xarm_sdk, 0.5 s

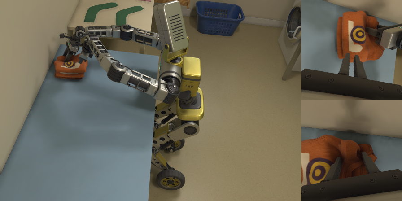R 717 -170 50, 45 23 -86, 39 -92 -4, 54. L 586 -59 135, 39 -20 -90, -10 -98 18, 12. Base. Camera 179 1479 1368, -2 -72 -70, -99 -7 10
right.set_servo_cartesian([717.2, -170.0, 50.3, -177.0, -30.3, 21.3])
right.set_gripper_position(419)
left.set_servo_cartesian([586.1, -59.2, 135.4, 168.9, -23.4, -1.1])
left.set_gripper_position(94)
base.move(0.0, 0.0, 0.0)

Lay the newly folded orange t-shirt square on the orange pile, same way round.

right.set_servo_cartesian([717.2, -170.0, 50.0, -177.1, -30.2, 21.3])
left.set_servo_cartesian([594.1, -40.6, 131.6, 160.9, -21.0, 2.4])
left.set_gripper_position(117)
